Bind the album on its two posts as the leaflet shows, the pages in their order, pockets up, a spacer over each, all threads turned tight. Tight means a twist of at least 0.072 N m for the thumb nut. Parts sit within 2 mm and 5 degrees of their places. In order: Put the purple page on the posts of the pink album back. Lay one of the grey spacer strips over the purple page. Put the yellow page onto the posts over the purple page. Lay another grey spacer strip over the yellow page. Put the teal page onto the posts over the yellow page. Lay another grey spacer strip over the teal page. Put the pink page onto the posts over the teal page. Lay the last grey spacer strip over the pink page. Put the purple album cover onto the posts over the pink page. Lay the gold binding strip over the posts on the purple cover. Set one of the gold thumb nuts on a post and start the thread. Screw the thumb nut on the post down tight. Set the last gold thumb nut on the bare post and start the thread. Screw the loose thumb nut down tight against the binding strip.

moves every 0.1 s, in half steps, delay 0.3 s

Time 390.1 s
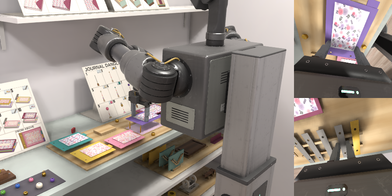C519 R556658654500600500567500574019e607560667 L496650603500600500574500433074e463552560

L500518500
L500516500
L500510500
hold
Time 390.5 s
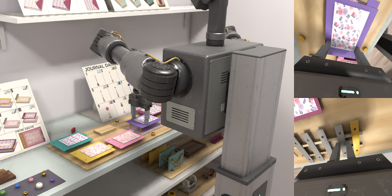C519 R556658654500600500567500574019e607560667 L496654603500600500574500433074e463554561

hold
hold
R500486500 L499516498
R497472497 L499530498
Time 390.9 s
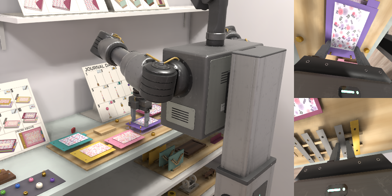C519 R556658654500600500567500574019e607560667 L496655603500600500574500433074e463555561

R486452488 L502526499
R469442474 L500514500500500500510
R449452455
R432474439e408474492
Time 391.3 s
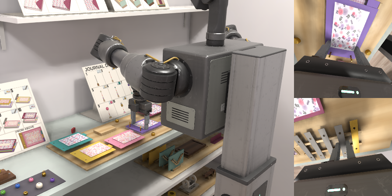C519 R555653653500600500567500574019e607557667 L496660603500600500574500433074e463559562

R422490434 L499496498
R419496432 L498488499
R421500430 L498466499e496468493
R422500429 L495446491e490454486
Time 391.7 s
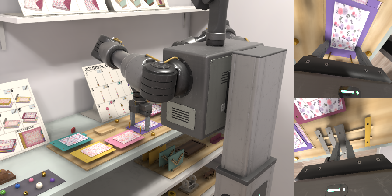C519 R541646642500600500567500574019e591551665 L496660603500600500574500433084e463559562

R423498431 L477440465e466448469
R421498432 L454446438e441448449
R419500430 L438466418
R421500430 L433486409
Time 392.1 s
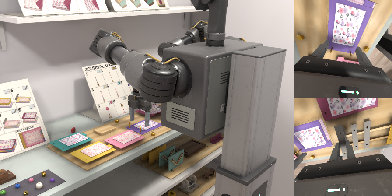C519 R525646627500600500567500574019e569551660 L494651600499600500574500433084e460551558

R421500432 L432498405
R422500434e415500440 L433500407
R424500433 L435500407
R429498436 L435498407e440490411
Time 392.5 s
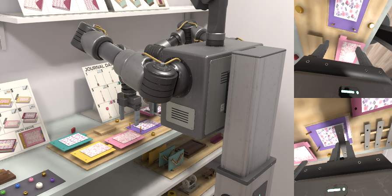C519 R506646611501600500567500574019e549552649 L478646579500600500574501433084e444546543

R442500446 L432500405e445490406
R458500465 L433500407
R480500483 L435500409
R494500495 L435500409
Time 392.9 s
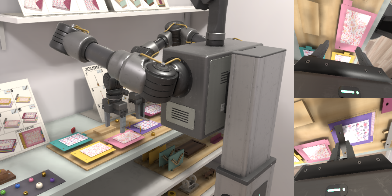C519 R493646599500600500567500574019e534552637 L466646562500600500574501433084e431544524

L438500412
L443500421
L454500438
L468500455e486516433
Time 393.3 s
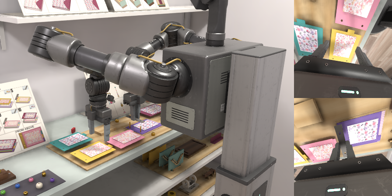C519 R490646597500600500567500574019e532553634 L451646541500600500574500433084e421545500

L485500477e490516461
L496500493e496506487
hold
hold
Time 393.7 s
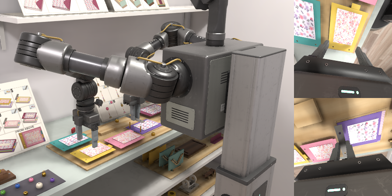C519 R490646597500600500567500574019e532552634 L445646532500600500574500433084e419548486

hold
hold
R502514499 L501528502
R502528499 L503554503500498500500
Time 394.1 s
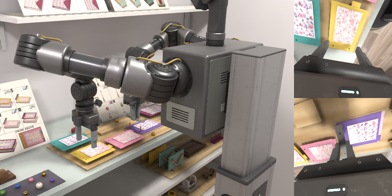C519 R491646597500600500567500574019e532553634 L445646533500600500574500433084e419548486

R500530500500498500500 L502554501
R498522501 L498536501
R502518499500500500500 L500522500
R502516499 L502512499500500500484
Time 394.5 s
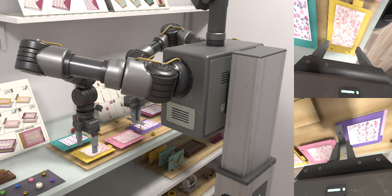C519 R491651597500600500567500575019e532556634 L445655533500600500575500433084e418554488

R500516500
R500516500 L500502500
R500510500
R500504500
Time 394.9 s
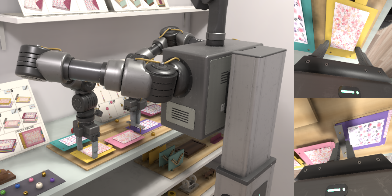C519 R491654597500600500567500574019e531559634 L445657533500600500574500433075e418557489

hold
hold
hold
hold
R500512500
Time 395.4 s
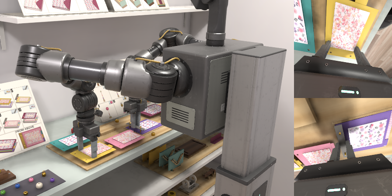C519 R491656597500600500567500574019e531560634 L445657533500600500574500433074e417557489

R500524500 L500500500
R500524500 L500488500
R500514500500500500510 L503472503
R501504498500500500504 L513452515
L524444532e512452534
R501496502 L542454556e519456570
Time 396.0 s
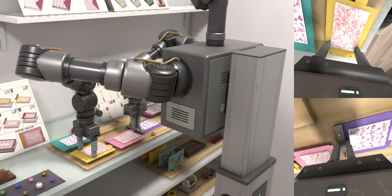C519 R491660597500600500567500574019e530563634 L445656533500600500574500433074e418555489

R501488504 L556474577e525474597
R501466504 L564488587e530486608
R508448506500500500504 L564496589e536496608
R533440526 L566498587e544500606
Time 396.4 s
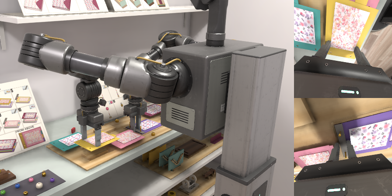C519 R491659597500600500567500574023e530562634 L452646542500600500575500433074e421547502

R558446547 L568500586e549504600
R576466565 L566500589e553504593
R587486574e585480567 L567500593e558504589
R589498576e590488563 L564500589e560506582
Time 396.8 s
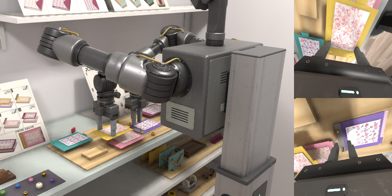C519 R497647602500600500567500574027e538553640 L467645563500600499575500433074e430547525

R586500572e594492557 L564500587e563506577
R586500570 L565500585e568508574
R586500572 L566498587e573506570
R587500574 L563498586
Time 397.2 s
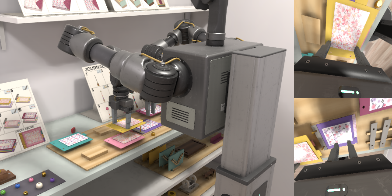C519 R515646618500600500567500574027e557550654 L481645582500600499575499433074e443548543

R587500574 L557500579
R583500569 L546500562
R575500561 L532500543
R558498547 L517498522
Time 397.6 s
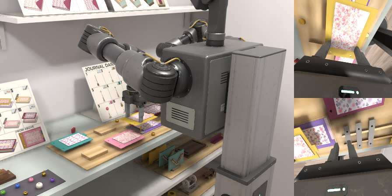C519 R531646632500600500567500574027e580550663 L492645598500600499574499433074e459550557

R541498534
R520500517 L498500499502500499500
R506500505
L499500498
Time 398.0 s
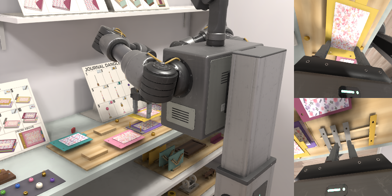C519 R546646644500600499567500575027e597552666 L499645606500600500574500433074e465551561

hold
hold
hold
R498532501e488514502 L491508492
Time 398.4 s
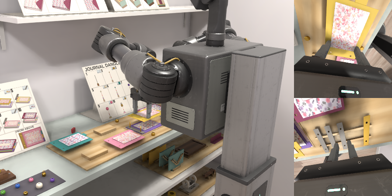C519 R547646645500600500567500574027e598552666 L498645606500600500575500433074e465551561

R498562501 L485518486
R500560500 L488520487
R499540498 L492518494
R501522498 L499516496
